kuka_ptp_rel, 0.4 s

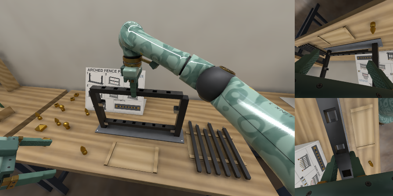R joints 106 8 -70 56 135 -139 33, 617 -74 293, -1 1 -100, -93 38 1, 28. L joints 67 81 -58 129 118 -57 -12, 448 223 214, 29 -65 -70, 92 40 0, 110. Torso joints 232. Base. Head -14 36. Camera 199 -22 562, 79 -20 -58, -25 -97 0

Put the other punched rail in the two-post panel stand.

R: PTP_REL {A1 0.87, A2 -3.57, A3 1.90, A4 -10.41, A5 -3.92, A6 -0.10, A7 -7.11}
R: GRIP(17.3)
